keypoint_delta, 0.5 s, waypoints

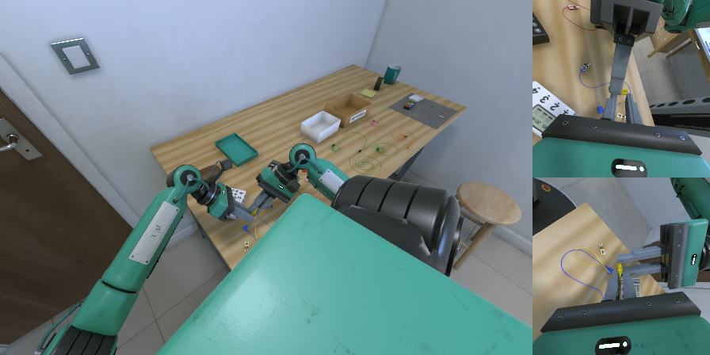R -32 545 357, -64 66 -40, -74 -67 7, 7. L -51 549 337, 74 67 -7, 23 -35 -91, 16. Camera 641, 0 75 66, 100 0 0

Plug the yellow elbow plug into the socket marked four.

R500500500495495501505504500 L500500500502496491497504511
